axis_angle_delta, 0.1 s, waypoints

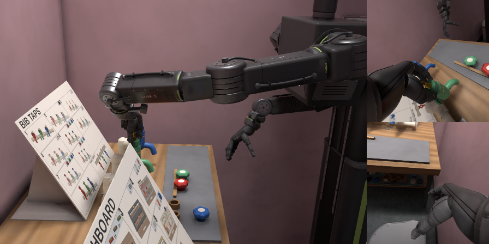R 207 -198 -25, -3 54 -84, 84 -44 -31, 81, tips 13 -10 103, 18 89 104, 3 90 105, -11 90 102, -24 88 86. L 598 40 142, 0 0 -100, 35 94 0, 26, tips 12 -19 105, 20 -58 106, 5 -58 106, -9 -36 47, -18 -35 43. Camera 573 1099 570, -11 -94 -33, -99 10 3

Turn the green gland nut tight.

right position: 0.0 0.0 0.0; rotation: -0.61 -0.39 0.68 0.2
left position: 0.0 0.0 0.0; rotation: 0.01 0.00 1.00 46.8; gripper: 3.5; thumb: 0.1 0.3 0.0; index: 0.0 -0.5 0.0; middle: 0.0 -0.6 0.0; ring: 0.0 0.0 0.1; little: 0.0 0.0 0.1
